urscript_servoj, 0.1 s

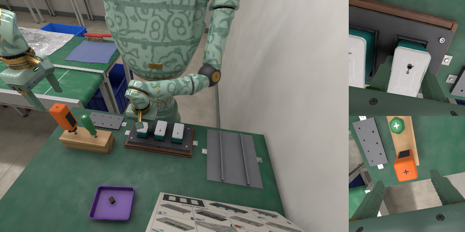R joints 112 65 -123 120 -116 86 -55, 378 -311 272, 1 -1 -100, 99 -11 1, 75. L joints 32 1 -66 85 68 -119 99, 329 -40 64, -1 0 -100, -14 -99 0, 42. Torso joints 450. Base. Camera 736 70 636, -64 3 -76, -2 100 5
servoj([1.9532, 1.1296, -2.1452, 2.1009, -2.0320, 1.5065, -0.9632]) # right
rq_move(82) # right
servoj([0.5601, 0.0133, -1.1461, 1.4854, 1.1904, -2.0842, 1.7208]) # left
rq_move(158) # left
set_torso([0.450])
set_base([0.000, 0.000, 0.0000])

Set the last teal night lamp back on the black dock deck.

servoj([0.5584, 0.0145, -1.1475, 1.4846, 1.1873, -2.0800, 1.7186]) # left
rq_move(126) # left
set_base([0.000, 0.000, -0.0003])
